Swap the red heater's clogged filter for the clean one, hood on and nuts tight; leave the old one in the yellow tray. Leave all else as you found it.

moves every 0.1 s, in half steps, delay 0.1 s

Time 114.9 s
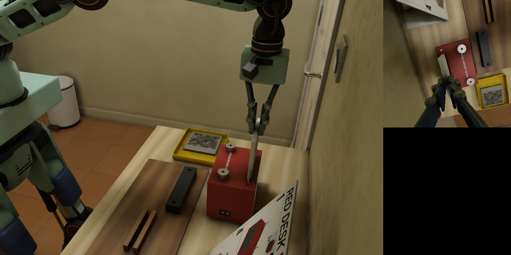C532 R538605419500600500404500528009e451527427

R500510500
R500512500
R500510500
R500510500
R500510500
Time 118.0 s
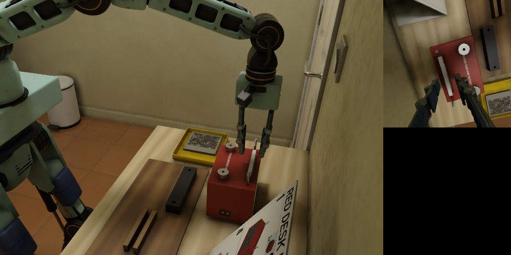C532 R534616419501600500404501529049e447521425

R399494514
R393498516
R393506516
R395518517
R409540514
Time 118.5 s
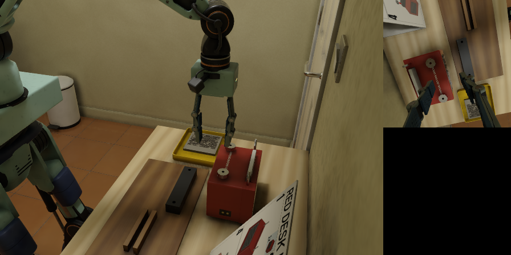C532 R507615424501600500404501529060e428499425

R432566511
R457584508
R479588503
R493580500
R500566500
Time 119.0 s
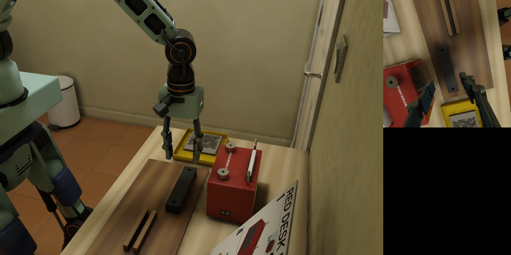C532 R493632426500600500404500529060e430501424

R500552500
R500538500
R500524500
R500510500
hold
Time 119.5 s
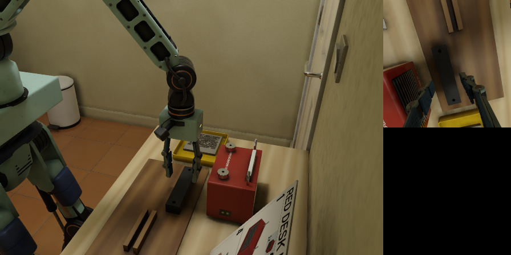C532 R493646426500600500404500529060e437508423

hold
R500518500
R500536500
R500542500
R501538498
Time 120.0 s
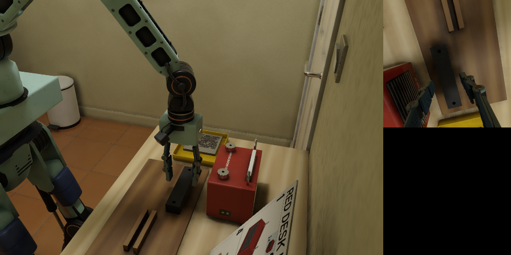C532 R493650426500600500404500529060e439511423

R500532500
R502522501
R500510500
R500504500
hold
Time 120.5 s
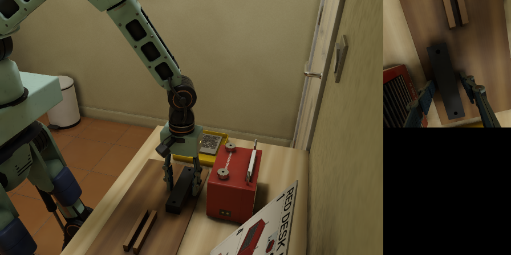C532 R493657426500600500404500529060e442515423

R501500498500500500460
R501500498500500500460
R500500500500500500460
R499500502500500500460
R500500500500500500490
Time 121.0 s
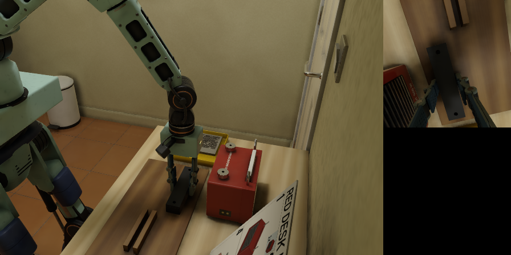C532 R493657426500600500404500529037e443515423

R500500500500500500490
R500500500500500500490
hold
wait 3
R500478500
R500454500
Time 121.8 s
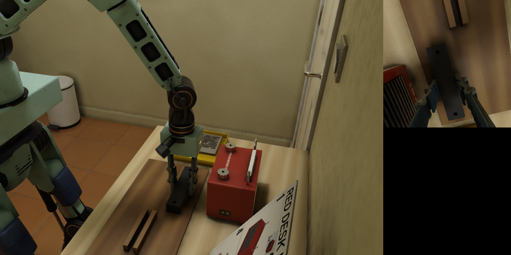C532 R493657426500600500404500529037e442514423

R500430500
R500418500
R500408500
R500402500
R503402499
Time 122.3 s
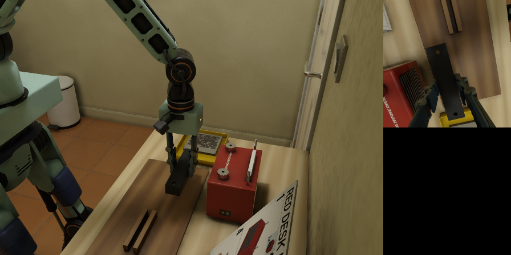C532 R493635426501600500404501529037e430501424

R510408499
R536420495
R563442490
R584470487
R594492486
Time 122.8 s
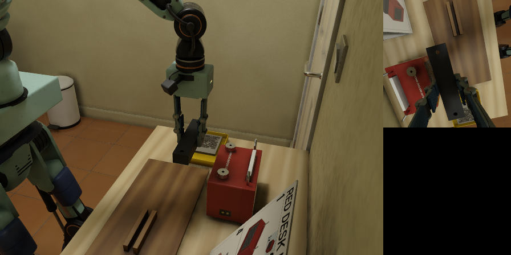C532 R501615424500600500404500529037e427498425

R597500485
R595502484
R585502485
R576502488499498497500
R563502490
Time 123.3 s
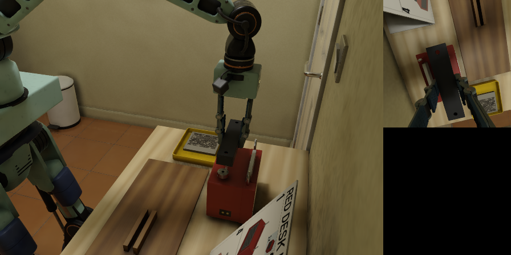C532 R528614420499600500404499529037e446520424

R552506492
R534512495
R515518498
R506512499
hold
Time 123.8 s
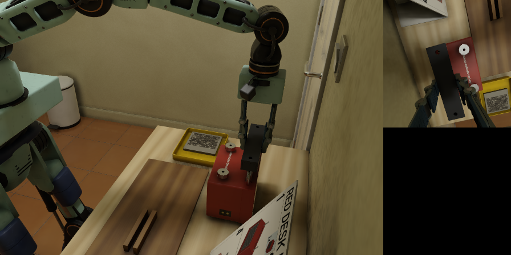C532 R538617419500600500404500528037e452530426

hold
R498516499
R497532498
R498538499
R500532500
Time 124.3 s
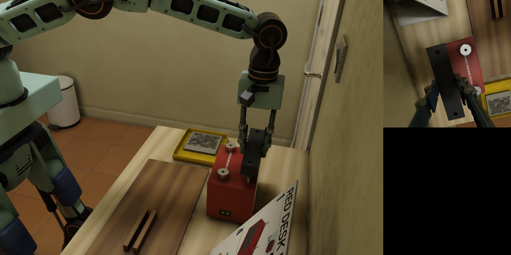C532 R537622418500600500404500528037e452532425

R500526500
R500522500
R498522499
R500518500
R500510500
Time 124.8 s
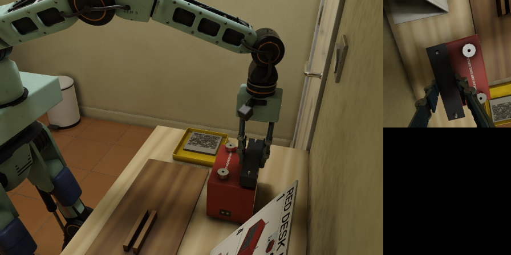C532 R537629418500600500404500528037e453534425

hold
hold
hold
R500500500500500500519
hold
hold
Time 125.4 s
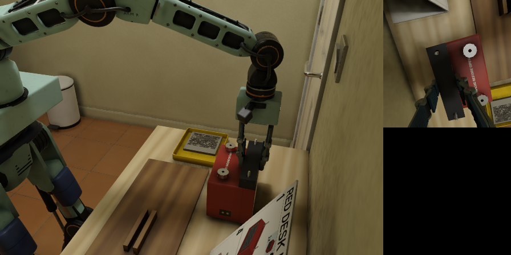C532 R537629418500600500404500528038e453534425

hold
hold
hold
R500488500
R500466500
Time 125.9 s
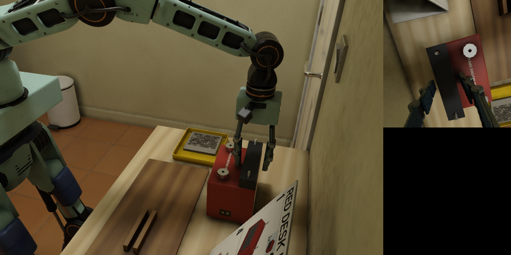C532 R537628418500600500404500528056e453534425

R498450499500484500500
R497450498500456500500
R485460493500430500488
R471478486500414500500
R461490480499410502500
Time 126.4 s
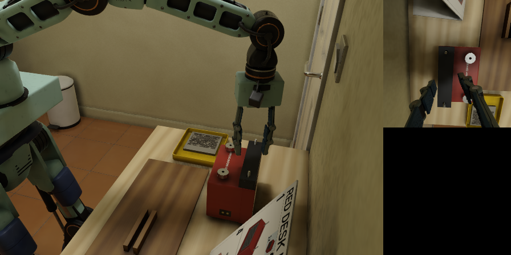C532 R534617417500600500402500480044e448526421

R454498479499410502500
R453502480502414501500
R456502480502420501500
R464502482500432500500
R470502488500442500500
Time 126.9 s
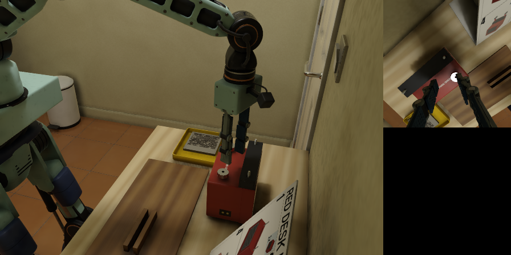C532 R522618411500600500444500417044e439518412

R476500490500456500500
R480502490499468502500
R489502495502480501500
R497500498
hold
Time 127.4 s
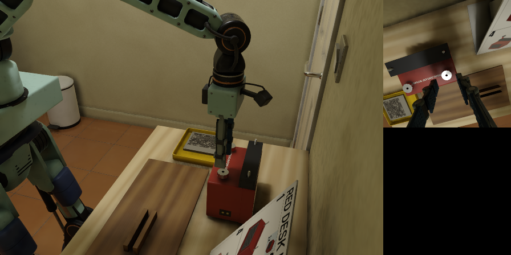C532 R518618409500600500468500405044e436516409

R500500500499500502500
hold
hold
R502518501
R503538502
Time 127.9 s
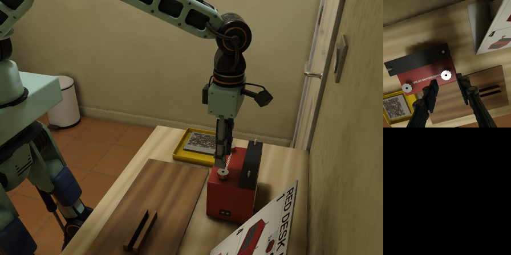C532 R518619409500600500468500405044e437517409

R503546502
R502542501
R502534501
R502526501
R502512501
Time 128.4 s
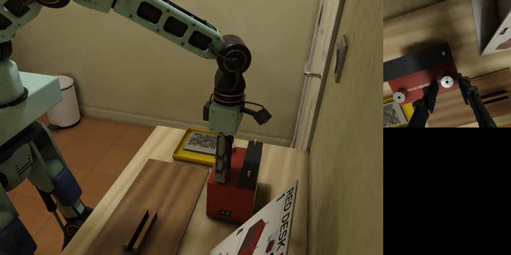C532 R519629410499600500468500405044e440522408

hold
hold
R500500500501500498470
hold
R498500499500500500500
hold
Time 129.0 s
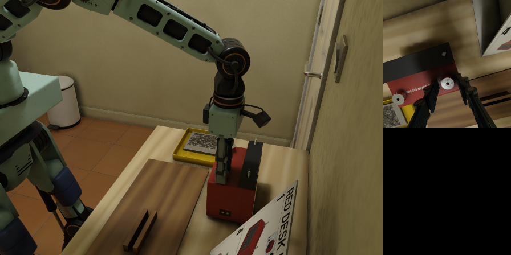C532 R519630410500600500468500405030e439522408

hold
hold
hold
hold
R500480500
